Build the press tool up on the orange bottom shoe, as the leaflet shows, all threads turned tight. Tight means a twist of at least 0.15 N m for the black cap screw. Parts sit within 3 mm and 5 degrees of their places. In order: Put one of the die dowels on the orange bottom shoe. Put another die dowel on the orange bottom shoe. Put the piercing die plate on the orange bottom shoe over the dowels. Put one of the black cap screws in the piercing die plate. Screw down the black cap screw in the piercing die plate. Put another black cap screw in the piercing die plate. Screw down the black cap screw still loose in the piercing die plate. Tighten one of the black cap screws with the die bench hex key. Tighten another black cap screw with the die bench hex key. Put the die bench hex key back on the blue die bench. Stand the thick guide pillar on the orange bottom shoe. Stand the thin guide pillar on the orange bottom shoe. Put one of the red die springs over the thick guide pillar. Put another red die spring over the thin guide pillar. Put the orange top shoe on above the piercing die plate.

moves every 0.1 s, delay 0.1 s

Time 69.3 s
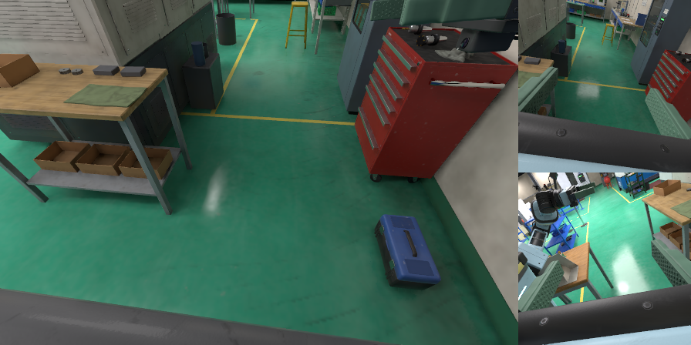C546 R537512323402511515517518597110e619566275 L422505338517513598598505482110e357529240 E507546

B516500500
B511500500
B506500500
B503500501
B504500504
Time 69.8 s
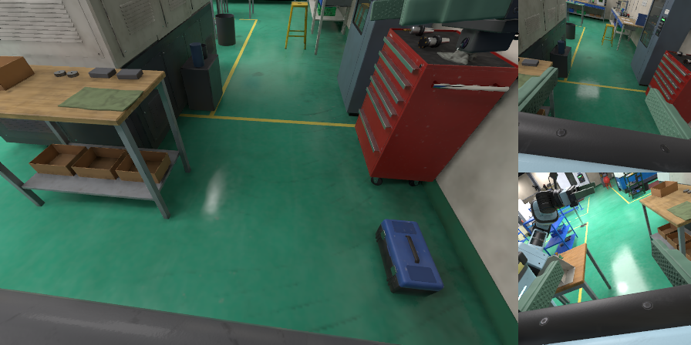C546 R537512323402511515517518597110e619566275 L422505338517513598598505482110e357529240 E507546

B510500511
B516500518
B523501525
B529501531
B534501537
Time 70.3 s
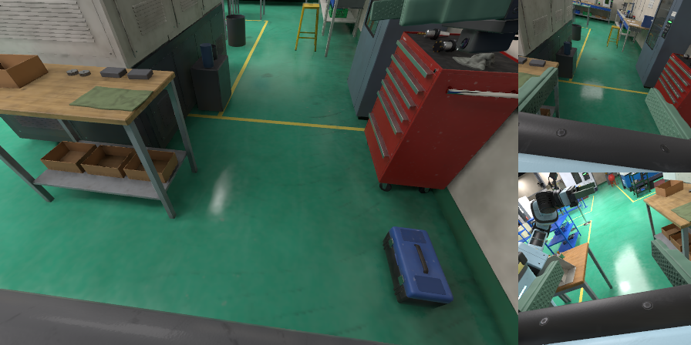C546 R537512323402511515517518597110e619566276 L422505338517513598598505482110e357529241 E507546

B539501543
B543502549
B548502554
B553503559
B557503563
